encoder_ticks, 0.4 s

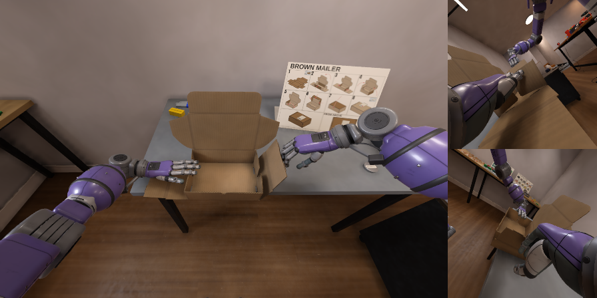R joints 50 59 -33 97 104 -69 -62, 440 -226 949, 3 17 -99, 19 97 17, 25, tips 15 26 125, 21 67 125, 4 67 125, -12 68 122. L joints 49 31 -32 48 121 -84 -112, 455 161 818, 3 -62 -78, 0 78 -62, 29, tips 55 -104 75, 27 -143 97, 4 -153 102, -18 -145 97. Torso joints 482. Base. Head 0 49. Camera 135 -1 1371, 66 0 -75, 0 -100 0
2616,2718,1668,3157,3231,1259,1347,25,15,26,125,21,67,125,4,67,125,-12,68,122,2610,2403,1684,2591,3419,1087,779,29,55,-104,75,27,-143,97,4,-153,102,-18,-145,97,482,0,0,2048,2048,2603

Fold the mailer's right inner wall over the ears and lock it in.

2696,2658,1608,3231,3151,1269,1492,26,15,26,125,21,68,125,4,68,125,-12,68,122,2612,2401,1672,2586,3399,1102,789,14,56,-104,75,33,-134,106,3,-153,103,-25,-130,110,481,0,0,2048,2048,2603
